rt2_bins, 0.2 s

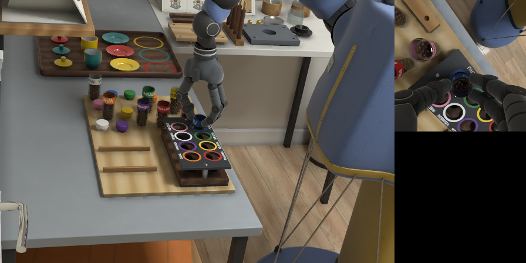R 536 112 104, -6 3 -100, -87 49 7, 28, tips 0 -26 176, 15 24 178, -15 25 178. Base. Camera 727 1701 960, -10 -86 -49, -99 4 13

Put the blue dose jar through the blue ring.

0 128 129 134 128 128 128 201 128 126 128 128 130 128 128 130 128 128 128 128
